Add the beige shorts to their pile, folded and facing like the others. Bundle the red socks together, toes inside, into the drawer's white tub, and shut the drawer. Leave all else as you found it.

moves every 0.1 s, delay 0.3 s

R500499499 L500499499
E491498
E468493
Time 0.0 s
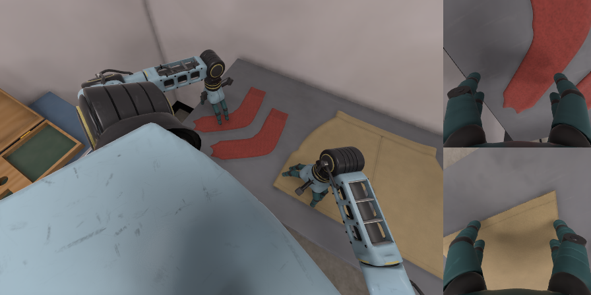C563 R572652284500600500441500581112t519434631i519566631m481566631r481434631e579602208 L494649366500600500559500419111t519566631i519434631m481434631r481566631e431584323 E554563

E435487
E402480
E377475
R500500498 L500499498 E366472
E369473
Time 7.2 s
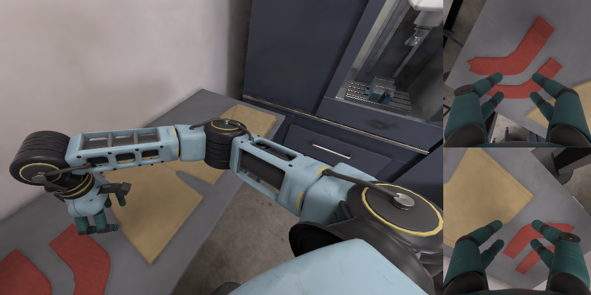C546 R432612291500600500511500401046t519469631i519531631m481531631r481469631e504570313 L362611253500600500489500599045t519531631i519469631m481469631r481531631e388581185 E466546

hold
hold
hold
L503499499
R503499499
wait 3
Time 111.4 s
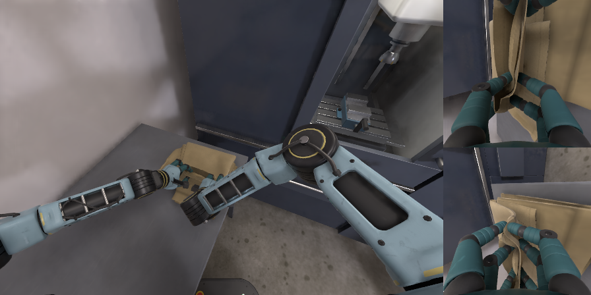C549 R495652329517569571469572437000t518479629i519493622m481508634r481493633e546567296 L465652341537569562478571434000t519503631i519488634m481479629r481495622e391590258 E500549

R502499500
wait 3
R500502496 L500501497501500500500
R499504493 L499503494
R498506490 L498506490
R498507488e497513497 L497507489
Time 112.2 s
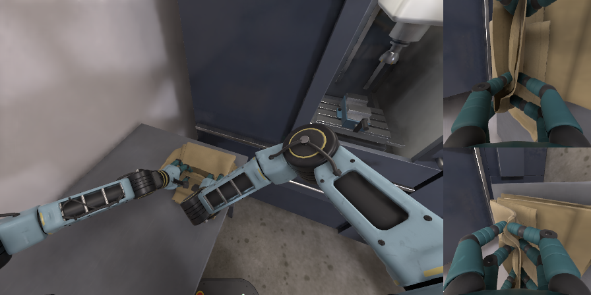C549 R495652329517569571469572437000t518479629i519493622m481508634r481493633e546567296 L465652341537569562478571434000t519503631i519488634m481479629r481495622e391590258 E500549

R497508487501500500500e500515497 L497508488
R497508487e499517496 L496508487
R497508487 L496509487
R497508487 L496508487501500500500
R497508488501500499500 L497508487
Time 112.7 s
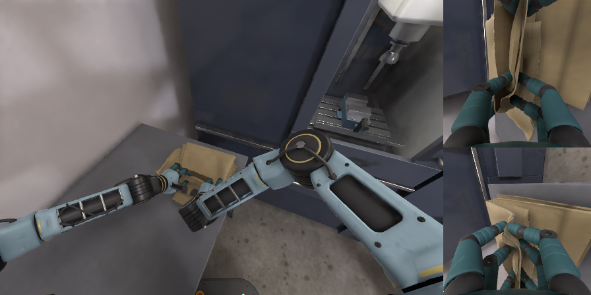C549 R494655325517569571469572438000t518479629i519493622m481508634r481493633e545571295 L464655338537569563478572434000t519503631i519488634m481479629r481495622e390591255 E500549

R497508488 L497508488
R498507489 L497507489
R498506490e499511496 L498506491
L499504494500500500500
hold
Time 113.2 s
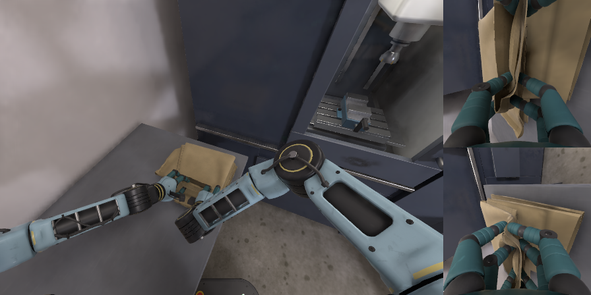C549 R492659320518568572470573439000t518479629i519493622m481508634r481493633e542576292 L462659332537568563478573435000t519503631i519488634m481479629r481495622e389591251 E500549

R501500498 L500500498
hold
hold
R500500496 L500500496
R500501493 L499500493
R499501491 L498500491
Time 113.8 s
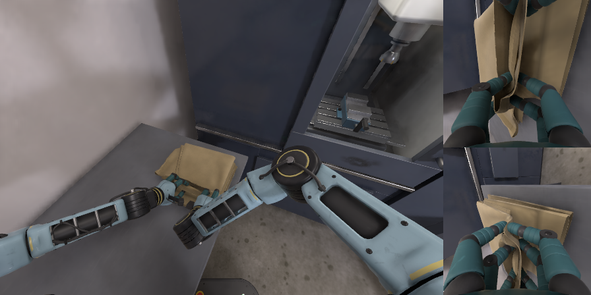C549 R491660318518568572470573439000t518479629i519493622m481508634r481493633e542578292 L461660330537568563478573435000t519503631i519488634m481479629r481495622e388592249 E500549

R499500491 L498500492
L499500494
R500500496
R501500498
hold
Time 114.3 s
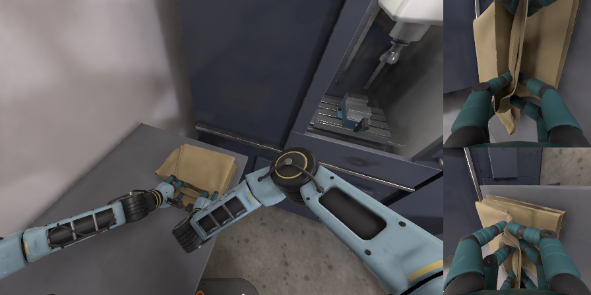C549 R491661316518568572470573438000t518479629i519493622m481508634r481493633e541579291 L461661328537568563478573435000t519503631i519488634m481479629r481495622e387591248 E500549

hold
Rt500519493i500486490m500458467r500541468 Lt500474483i500545467m500526488r500487490
Rt500508498i500504502m500480486r500519487 Lt500494494i500523486m500513496r500504502
Rt500496501i500528508m500510496r500488497 Lt500518499i500494496m500497500r500526508
Rt501491502i500536508m500521497r500477498 Lt500524500i500482498m500491502r500533509
Rt501488503i500536506m500524498r500474499 Lt499526500i500478498m500488502r500534506
Rt500494501i500518502m500517500r500482500 L501499498t500515500i500484500m500492502r500518502
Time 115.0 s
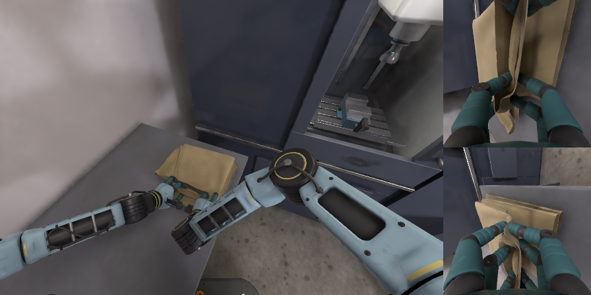C549 R491661315518568572470573438000t518479629i519494622m481509634r481493633e541579291 L460661327537568563478573435000t519504631i519488634m481479629r481497623e387591248 E500549

Ri500506501m500506500r500493500 Lt500505500i500494500r500506500
Rr500499500 Lt500499500m500499500
R500499499 Lt500499500i500501500m500502499r500499500
Ri500502500 L501499499t500496499i500508499m500509498r500493499
Lt500492499i500513498m500514497r500487498
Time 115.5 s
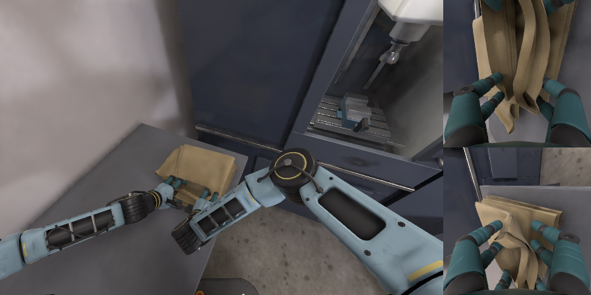C549 R491661315518568572470573438043t518470631i519529631m481531631r481469631e541579291 L460661327537568563478573435046t519532631i519470631m481470631r481530631e387591248 E500549

R501499498i500502500 L501498499
R501498498 L501498498i500506499m500506499r500493499
Lt500497500m500502501
Lm500500501
R501499499i500499500 L500498498t500499501i500499501m500499501r500501501
R501498498 Lm500499501
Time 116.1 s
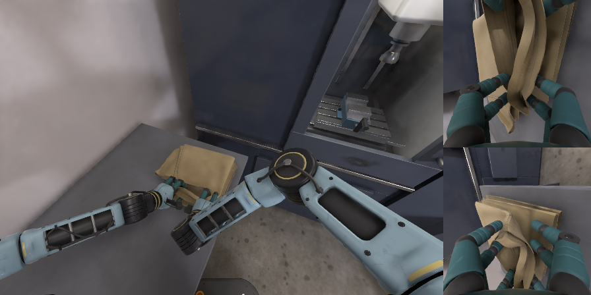C549 R490661315518568572470573438044t518470631i519530631m481530631r481470631e541579291 L460660327537568563478573435026t519524630i519481629m481483629r481518629e387591247 E500549

hold
hold
R500499499 L501499498
R500499499 L501498498
R500498498
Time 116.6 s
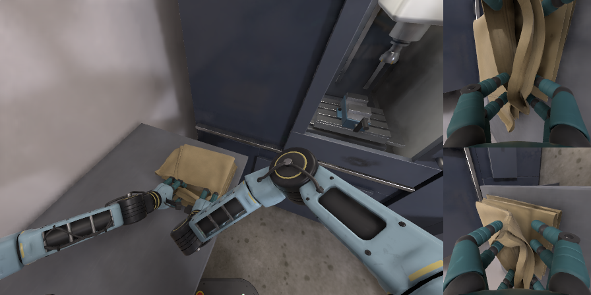C549 R490660315518568572470573438044t518470631i519530631m481530631r481470631e541579291 L460660327537568563478573435026t519522631i519480630m481482630r481519630e387590247 E500549

R500498496 L500498497
R499499493 L499499493r500501500
R498499490500500501500 L497499489
R496499487 L496499487
R495499485499500501500 L496498486499500500500
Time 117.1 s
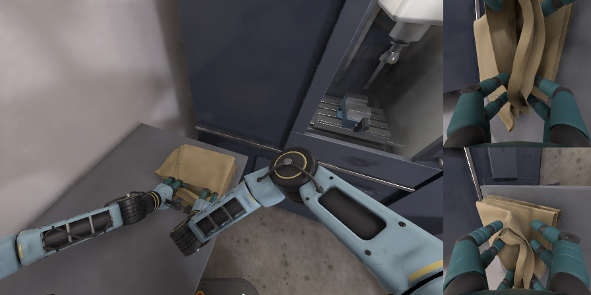C549 R490660314518568572470573439044t518470631i519530631m481530631r481470631e541579291 L460660326537568563478573435026t519522631i519480630m481481630r481519630e386590247 E500549

R495499485 L496499485
R495499485499500500500 L495499485m500499500
R495499484498500501500 L494499484498500501500
R493498483496500502500 L493498483496500502500
R493498482495499502500 L493498482494501503500t500505500i500493501m500492501r500507501
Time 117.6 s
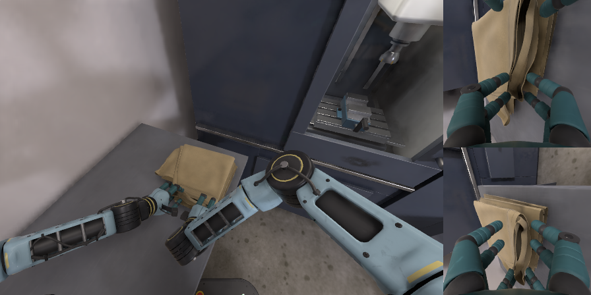C549 R488659309517568571469572438044t518470631i519530631m481530631r481470631e539580290 L458659321537568563478572434026t519522631i519480630m481482630r481520630e384588244 E500549

R492498482494499502500 L492498482494501503500t500508501i500490501m500489501r500510501
R492498482493499503500 L492498482493501503500t500507500
R492497484492500503500 L492497484493500503500
R493496486492500503500 L493496486492500503500
R494494488491500504500 L494494488491501504500
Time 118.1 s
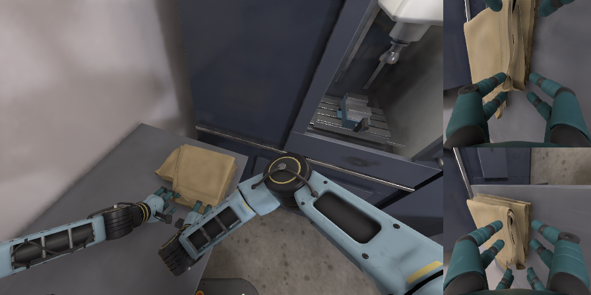C549 R484659301515573566468567433044t518470631i519530631m481530631r481470631e538581289 L454659313535574558476567430038t519528631i519474631m481474631r481526631e381583241 E500549

R495492489491499504500 L494492490491501504500
R495490490490499504500 L495490490490501504500
R496488491490499504500 L495488491490500504500
R495487492491499504500 L496486492490501504500
R496485494491500504500 L496485493491501504500
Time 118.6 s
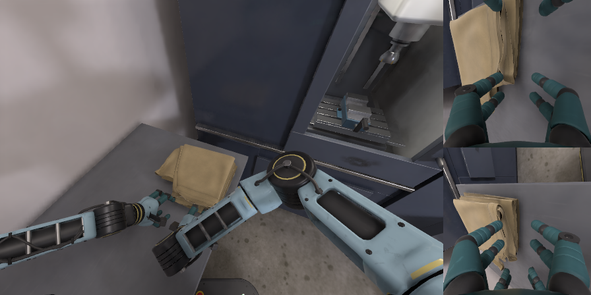C549 R481657295510582556465556424044t518470631i519530631m481530631r481470631e540581290 L451657308531582548472556422043t519530631i519470631m481470631r481530631e379577241 E500549

R497485494492500503500 L498485494492501504500
R498484495492500503500 L498485495492500503500
R498485496493499503500 L499484496493500503500
R498485497493499503500 L499485496493500503500
R499488498495499502500 L499488497495501503500
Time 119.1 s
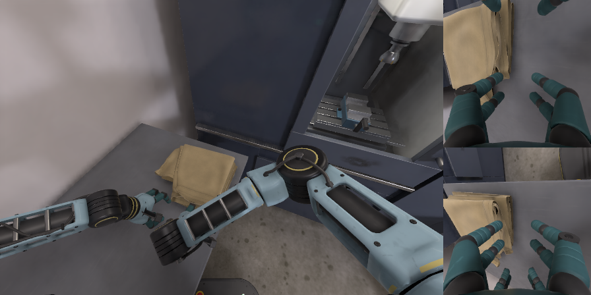C549 R479651292505590544463543417044t518470631i519530631m481530631r481470631e544579292 L448651304527590535468543415043t519530631i519470631m481470631r481530631e378573242 E500549

R500492498497500501500 L500493498
hold
L501499499499500500500
R501500499
hold
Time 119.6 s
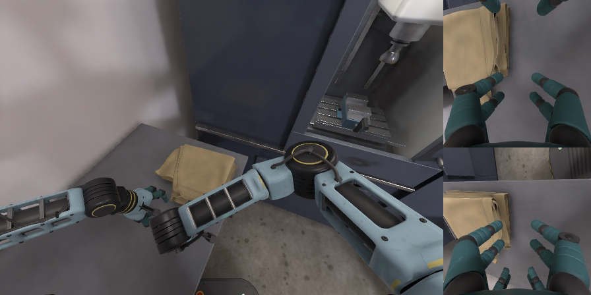C549 R478646291502593536463534414044t518470631i519530631m481530631r481470631e547577294 L447646303524593528466534412043t519530631i519470631m481470631r481530631e378571243 E500549

hold
hold
R512498501499501501500t500499500i500501500m500501500r500499500 L502500495502501499500i500501500m500502500r500499500
R522496503498503501500e520495505 L503502490504502498500t500495499i500508498m500508498r500492498
R531495505497504501500e529491507 L504503486506503497500t500499500i500501500m500502500r500499500
R534495505497504501500e531493505 L505503485507504497500t500494499i500509498m500509498r500491498
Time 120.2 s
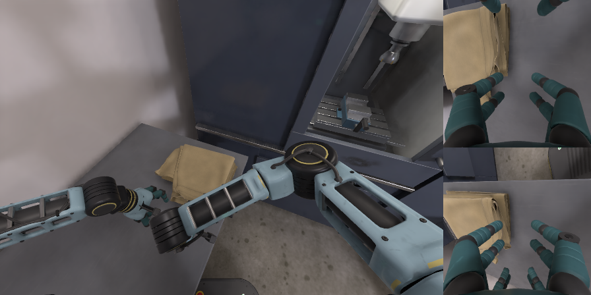C549 R478646291502593536463534414044t518470631i519530631m481530631r481470631e547577294 L448646303524593527466534412043t519530631i519470631m481470631r481530631e378571243 E500549

R537494505497505501500e536493504 L504503483507504497500t500501501i500498501m500498501r500502501
R538494506496505501500 L504504483507504497500
R540493506496506501500 L505504482507504496500m500495501
R542493507496506500500 L505505481507505496500
R545493507495506500500 L505504480508505496500
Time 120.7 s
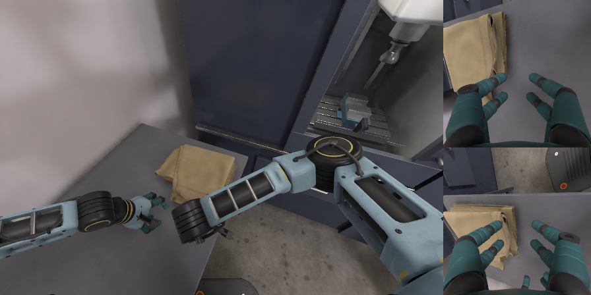C549 R490644293502595533458530415045t518469631i519531631m481531631r481469631e560574296 L449647298529590533464542417033t519526630i519476630m481477630r481524630e376567239 E500549

R546493508495506501500 L505505479508505496500r500501500
R547492508495506501500 L505505479509505495500
R549492508495507501500 L506505479509506495500
R549492508495507501500e548486479 L505505478509506495500
R550492508495507501500e547485475 L505506478509506496500
